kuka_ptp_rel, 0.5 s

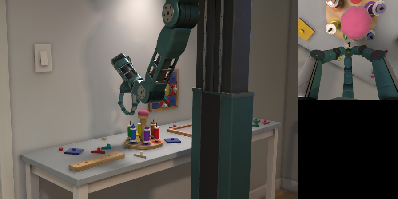R joints 88 26 95 -38 -101 -124, 30 -451 151, 0 -1 -100, 93 37 0, 15, tips 0 -15 152, 14 8 152, -13 8 152. Torso joints 696. Base. Camera 916 1154 481, -52 -84 -15, -85 52 1

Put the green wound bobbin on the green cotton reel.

PTP_REL {A1 -0.08, A2 -0.76, A3 -2.04, A4 0.29, A5 1.56, A6 1.43}
GRIP(0.5)
